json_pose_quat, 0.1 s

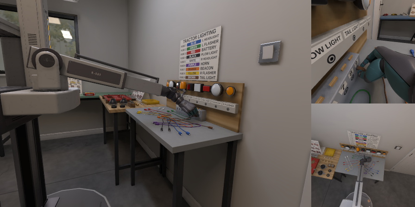R 874 116 823, 63 13 -77, 21 -98 0, 0, tips 15 36 122, 17 62 122, 7 33 70, -8 29 64, -17 31 56. Base. Camera 364 -831 1074, 23 96 -17, 97 -23 2
{"arm": {"position": [0.874, 0.116, 0.823], "rotation": [0.036, -0.935, -0.099, -0.338], "gripper": 0.000, "thumb": [0.015, 0.036, 0.122], "index": [0.017, 0.062, 0.122], "middle": [0.007, 0.033, 0.070], "ring": [-0.008, 0.029, 0.064], "little": [-0.017, 0.031, 0.056]}, "base": [0.000, 0.000, 0.000]}

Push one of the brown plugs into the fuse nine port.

{"arm": {"position": [0.871, 0.114, 0.826], "thumb": [0.016, 0.032, 0.122], "index": [0.016, 0.065, 0.123], "middle": [0.007, 0.033, 0.072], "ring": [-0.008, 0.029, 0.065], "little": [-0.017, 0.031, 0.057]}}
